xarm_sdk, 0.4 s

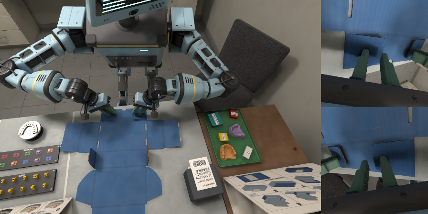R 395 -97 852, 0 49 -87, 1 -87 -49, 22. L 393 27 850, 1 -48 -88, 1 -88 48, 22. Base. Camera 848 93 1607, -54 6 -84, 5 100 4
right.set_servo_cartesian([395.0, -97.2, 852.4, -150.4, -0.4, 0.4])
right.set_gripper_position(170)
left.set_servo_cartesian([392.7, 26.9, 850.1, 151.2, 0.0, 0.8])
left.set_gripper_position(172)
base.move(0.0, 0.0, 0.0)

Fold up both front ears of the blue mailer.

right.set_servo_cartesian([394.9, -127.6, 899.8, -165.2, -0.5, 0.5])
right.set_gripper_position(209)
left.set_servo_cartesian([392.9, 59.0, 896.9, 165.9, -0.1, 0.8])
left.set_gripper_position(173)
base.move(-0.1, 0.0, 0.0)
